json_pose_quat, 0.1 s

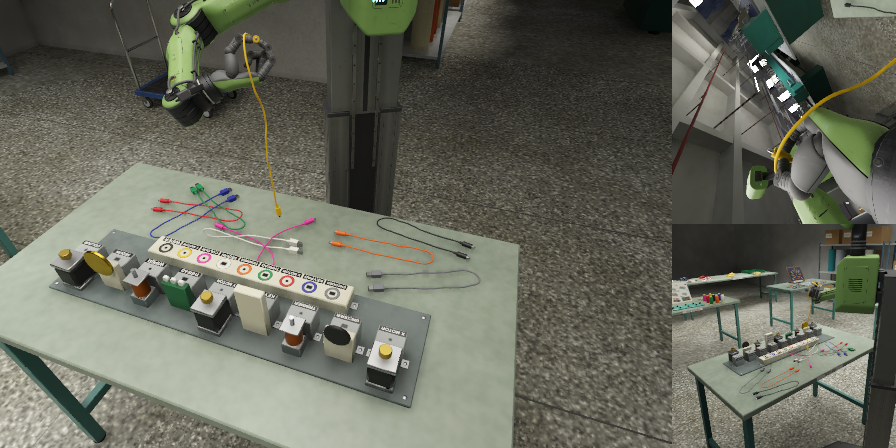R 303 -325 528, -27 43 86, 9 90 -43, 2, tips 17 35 106, 19 57 108, 6 45 63, -10 44 56. Base. Camera 1224 -315 796, -74 12 -66, 17 99 -1
{"arm": {"position": [0.303, -0.325, 0.528], "rotation": [0.964, -0.223, -0.144, -0.015], "gripper": 0.002, "thumb": [0.017, 0.035, 0.106], "index": [0.019, 0.057, 0.108], "middle": [0.006, 0.045, 0.063], "ring": [-0.010, 0.044, 0.056]}, "base": [0.000, 0.000, 0.000]}

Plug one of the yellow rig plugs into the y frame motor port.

{"arm": {"position": [0.338, -0.343, 0.495], "rotation": [0.971, -0.232, -0.028, -0.057], "gripper": 0.000, "thumb": [0.018, 0.045, 0.102], "index": [0.020, 0.047, 0.103], "middle": [0.006, 0.044, 0.063]}}
